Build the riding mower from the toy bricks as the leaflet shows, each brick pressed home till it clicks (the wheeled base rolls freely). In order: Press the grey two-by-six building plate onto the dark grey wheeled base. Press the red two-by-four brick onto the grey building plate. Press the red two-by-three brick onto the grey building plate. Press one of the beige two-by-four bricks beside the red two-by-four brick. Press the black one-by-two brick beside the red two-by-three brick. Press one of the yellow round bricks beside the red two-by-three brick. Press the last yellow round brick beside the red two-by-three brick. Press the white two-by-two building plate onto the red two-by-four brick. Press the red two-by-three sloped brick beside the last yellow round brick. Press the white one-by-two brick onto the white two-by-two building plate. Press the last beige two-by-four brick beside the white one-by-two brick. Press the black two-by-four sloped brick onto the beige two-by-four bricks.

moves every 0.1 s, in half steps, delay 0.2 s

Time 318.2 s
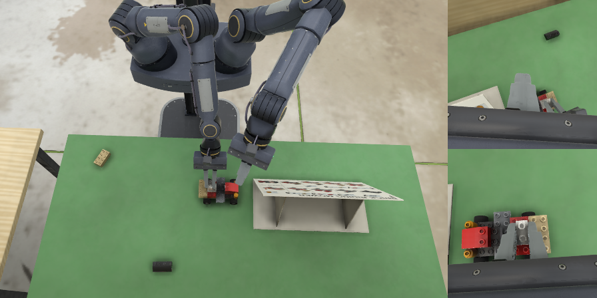C564 R493782348499581441400500501014e484672430 L514718328474581448410500544000e565653427

R499512501
R499508501
R499504501
hold
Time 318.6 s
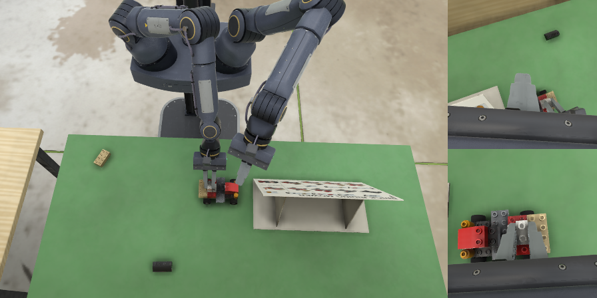C564 R493784348499581441400500502014e485674429 L514718328474581448410500544000e565653427

R499502501
R499502501
R499504501
hold
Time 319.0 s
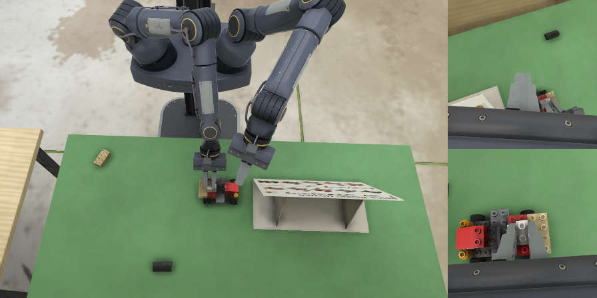C564 R493785348499581441400500502014e486675429 L514718328474581448410500544000e565653427

hold
R497506503
R498510504503500500500
R498510504
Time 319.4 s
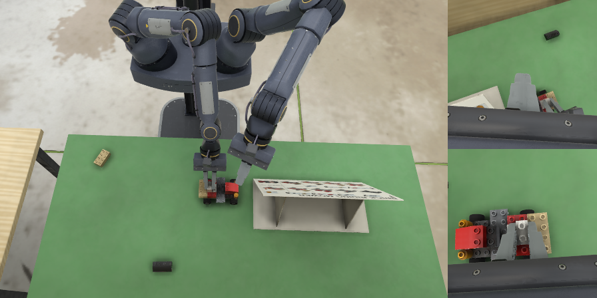C564 R493786348499581441400500502014e486675429 L514718328474581448410500544000e565653427

hold
R497504503
R497502503500500500500
hold
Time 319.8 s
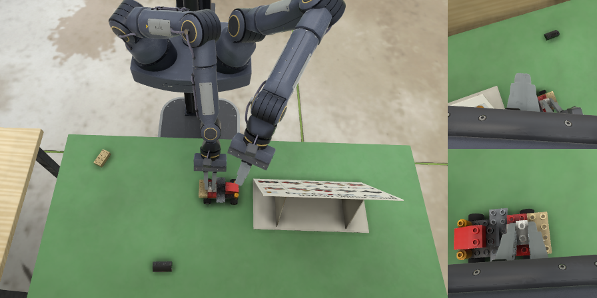C564 R493786348499581441400500502014e486676429 L514718328474581448410500544000e565653426

hold
hold
R497500503
R497498503500500500512
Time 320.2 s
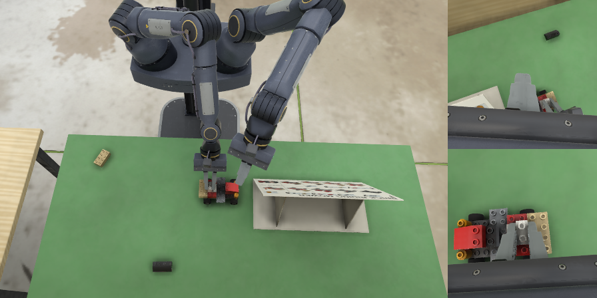C564 R493786348499581441400500502014e486676429 L514718328474581448410500544000e565653426

hold
hold
hold
hold
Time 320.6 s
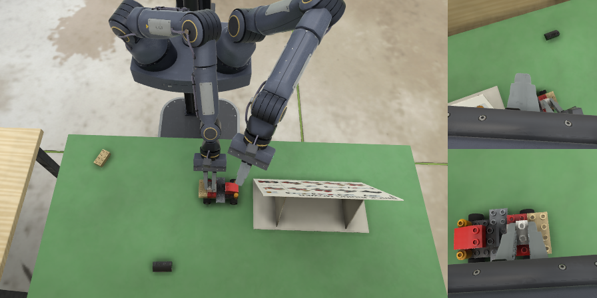C564 R493786348499581441400500502014e486676429 L514718328474581448410500544000e565653427

hold
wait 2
R499468501500498500500
R496438501501496501509
R486412505503488503500
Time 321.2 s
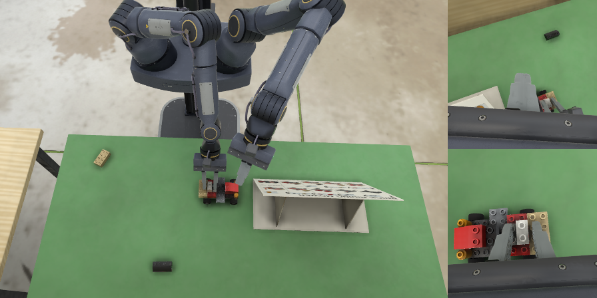C564 R493786348499581441400500502026e486676429 L514718328474581448410500544000e565653427

R471406513505478506518
R447412519507474507500
R425434525507474507524
R408460530507474505500
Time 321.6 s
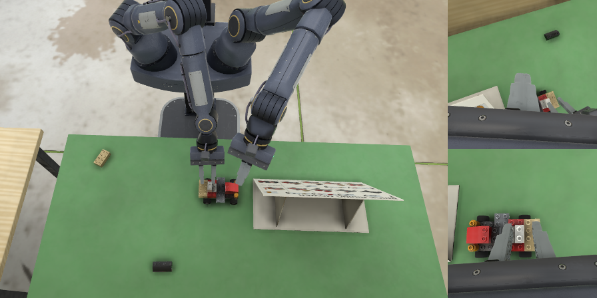C564 R490770349502582443400497493029e473660428 L514718328474581448410500544000e565653427

R399482535507472505508
R397502535507472505500
R395512536506472503509
R397518535506474503500
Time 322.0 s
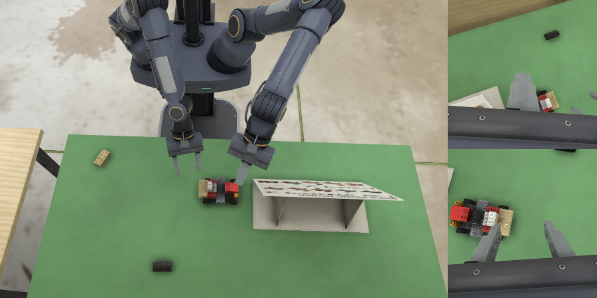C564 R472761355509585448404494474060e451647427 L514718328474581448410500544000e565653427

R398520537506474503508e410494482
R395520536504474502500e393498481
R395520536503472500508e385504486
R397518535503472500500e396508493
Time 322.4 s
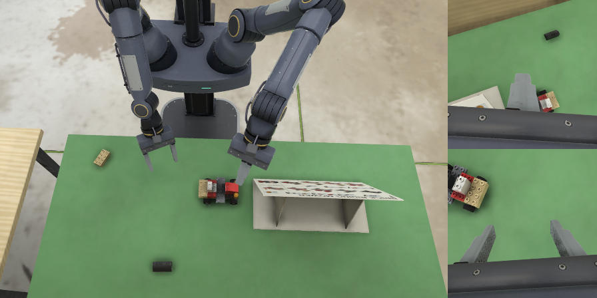C564 R454764361515587453410493457076e435644425 L514718328474581448410500544000e565653427

R398518537504474499500
R398520537504474499500
R398522539503472497500
R399520538503474497500
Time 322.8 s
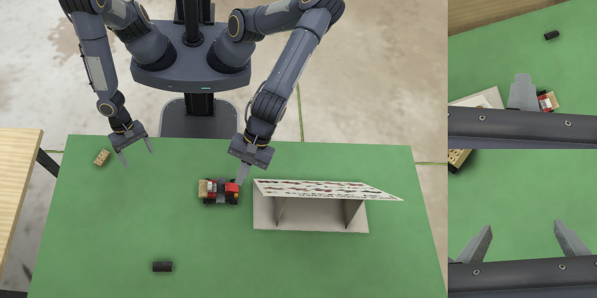C564 R430768369525588460422494438085e414644423 L513718328474581448410500544000e565652427

R398522537502474496503
R399528535502474496500
R404536534502474496500
R412552532500474494500e446560462
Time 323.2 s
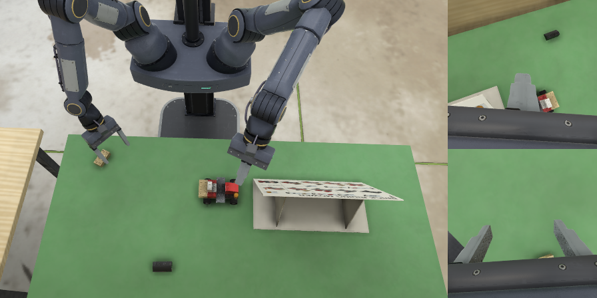C564 R408773376534588467435497424085e402649422 L513718328474581448410500544000e565652427

R428562528499476493500e447572459
R454568521499480496500
R480560510499484496500
R497536503
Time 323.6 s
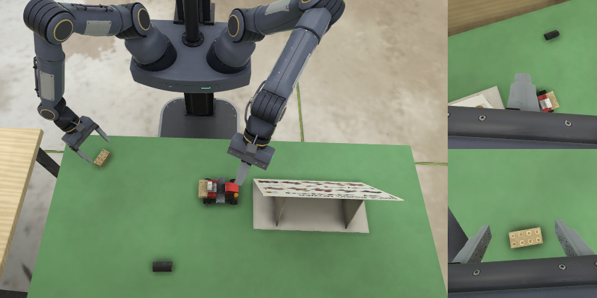C564 R390783383543586475450500413088e391660415 L513718328474581448410500544000e565652427

hold
R501498501
hold
hold
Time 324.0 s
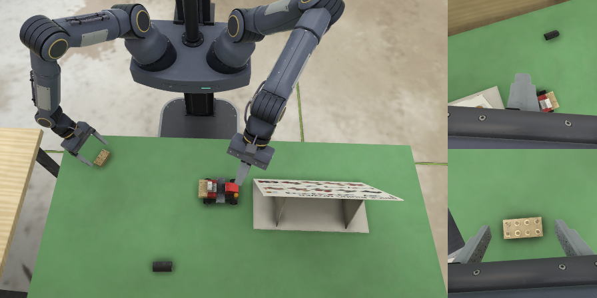C564 R387791384547585478457500410088e386669411 L513718328474581448410500544000e565652427

hold
hold
R503498500
hold
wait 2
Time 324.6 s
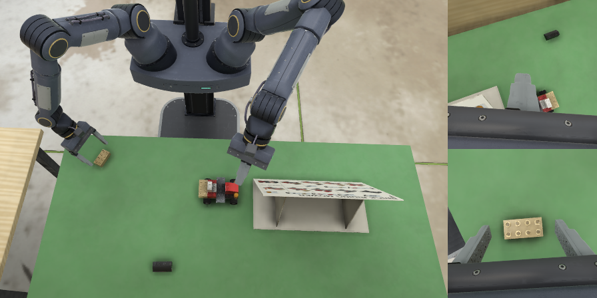C564 R388791384547586478456500410088e386669411 L513718328474581448410500544000e565653427

R506516500
R509532498
R509536498
R504530499
R501524501
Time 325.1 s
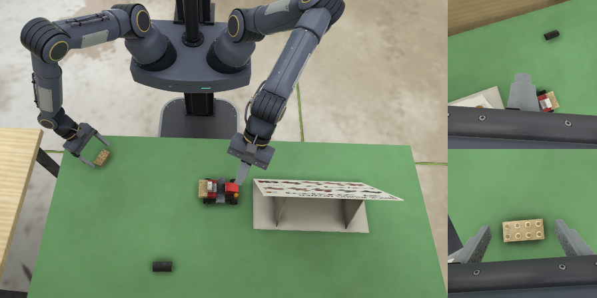C564 R388793383547586478456500410088e385671410 L513718328474581448410500544000e565653427

R500518503
R500510503
hold
hold
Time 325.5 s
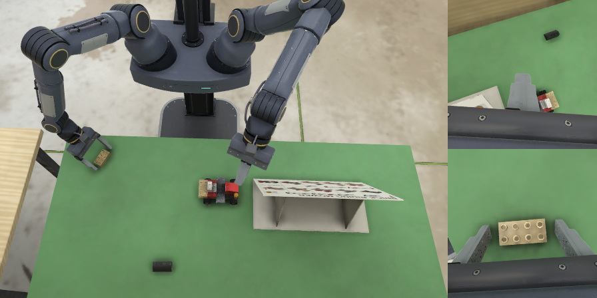C564 R389800383547586478456500410088e384676408 L513718328474581448410500544000e565652427

R501498501499500501460
R501498501500500500460
R501498501500500500460
R501498501500500500460
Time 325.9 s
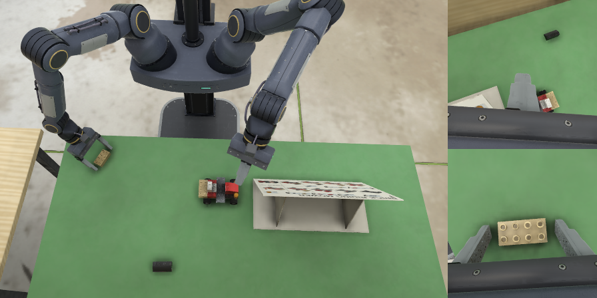C564 R389801383546586477457500410088e384676408 L513718328474581448410500544000e565652427

R501498501500500500460
R501498501500500500490
R500500503500500500490
R500500503500500500490
hold
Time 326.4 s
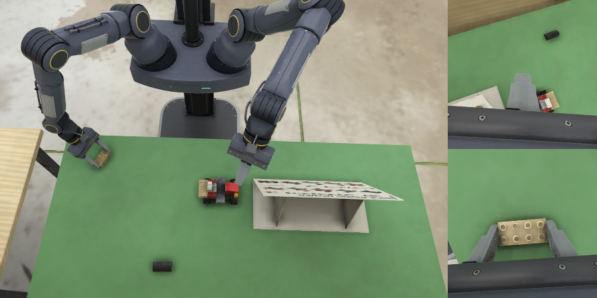C564 R389801383547586478456500410062e384676408 L513718328474581448410500544000e565652427

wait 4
R510474499 L501506516500496500500
R523452493500498500500 L500518530500490500500
R550442484499494501500 L500548544499484499500
R576450476500490500500 L498578545499480499500
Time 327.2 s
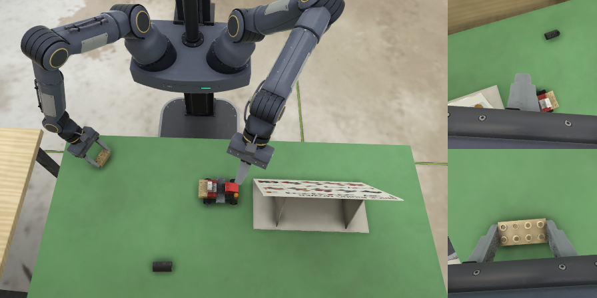C564 R390799383547586478456500410062e384675408 L513718329474581447410500543000e565652427

R593460469500488500500e565466492 L500598541500478500500
R598470467500486500500 L501602534500478500500
R593476472500488500500 L501598531500480500500
R585482474500488500500 L500590527499482501500
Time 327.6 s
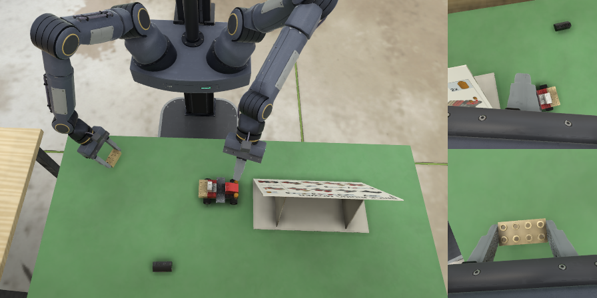C564 R403789378548586480462500408062e394665409 L513732337482581444405501531000e560648429

R579484477499490499500 L500584524500482500500
R578486475499490499500 L502582523501484501500e474526454
R576486476500490500500 L503580521500484500500e507546448
R585484474500490500500 L505588520500482500500e524566440
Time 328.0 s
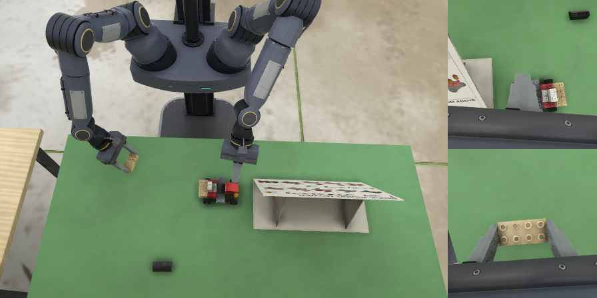C564 R423785372549586485470500404062e405662407 L513754343490581442402501517000e548647422

R592482470500488500500 L501592518499480501500
R601482468500486500500 L499590517499484501500
R598482470500488500500 L501568510499490501500
R599480469499488499500 L500542506
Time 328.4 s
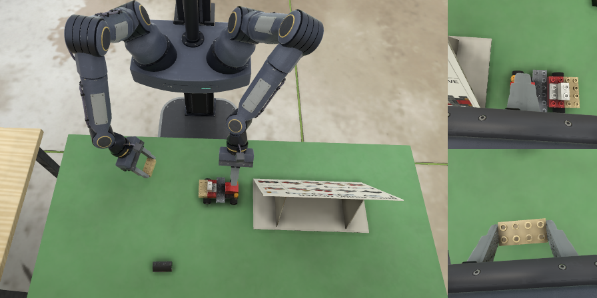C564 R441782365550586489479500402062e417661406 L513773347497581442400500505000e551660410

R596482469499488499500
R601482468500488500500e575514496
R599484469500488500500e574518498
R595488470497488500500e565524497
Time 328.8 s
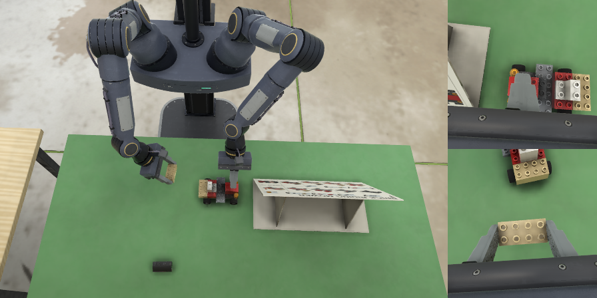C564 R462778358551586494488500401062e430662405 L513781348499581441400500502000e553669404

R595492470499488499500
R578502475500490500500
R555514483500494500500
R530514491
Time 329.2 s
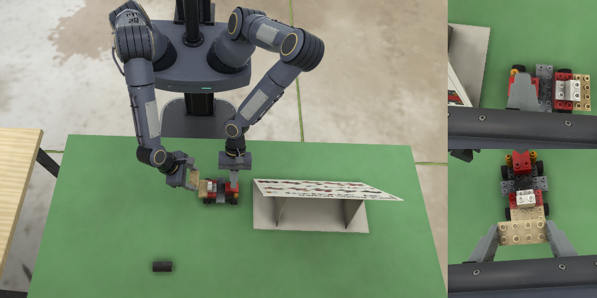C564 R483776352551586498496500400062e445667405 L514781348499581441400500502000e553669404

hold
R500498500499500499500
R497498503
hold
